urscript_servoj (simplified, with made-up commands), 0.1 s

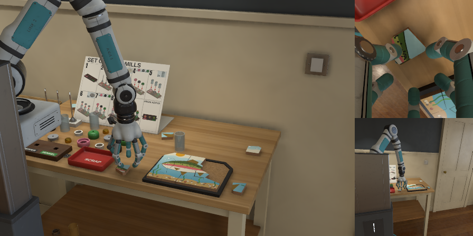R joints 54 29 135 0 16 29, 272 -287 53, 0 0 -100, 12 -99 0, 61, tips 0 -38 147, 36 -12 147, 23 31 147, -23 31 147, -36 -12 147. Torso joints 783. Base. Camera -901 -920 781, 86 33 -40, 35 -94 -1
servoj([0.9372, 0.4990, 2.3537, 0.0067, 0.2874, 0.5041])
rq_move(157)
set_thumb([0.000, -0.038, 0.147])
set_index([0.036, -0.012, 0.147])
set_middle([0.023, 0.031, 0.147])
set_ring([-0.023, 0.031, 0.147])
set_little([-0.036, -0.012, 0.147])
set_torso([0.783])
set_base([0.000, 0.000, 0.0000])

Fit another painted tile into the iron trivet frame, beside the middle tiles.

servoj([0.8968, 0.4922, 2.3988, 0.0013, 0.2486, 0.5854])
set_index([0.037, -0.012, 0.147])
set_middle([0.022, 0.030, 0.147])
set_ring([-0.023, 0.032, 0.147])
set_base([0.000, 0.000, -0.0001])
